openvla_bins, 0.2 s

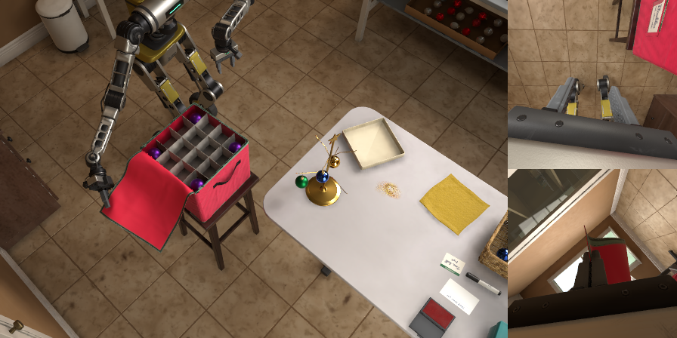R -596 147 1920, 38 89 -24, 34 11 94, 2. L -122 -445 2052, 2 49 87, -82 50 -26, 56. Base. Camera 2569, -3 -49 -87

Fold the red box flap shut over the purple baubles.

122 119 99 106 111 138 0 128 128 128 128 128 128 131 128 128 128
